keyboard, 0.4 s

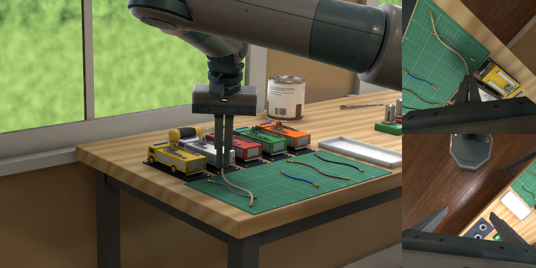R 696 214 1447, 0 100 0, -95 0 30, 128. L 55 422 1358, 1 98 21, -100 -1 8, 4. Camera 1279, 0 26 97, 100 -2 0

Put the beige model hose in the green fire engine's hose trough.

L> d5 r52 s12 q11 x4
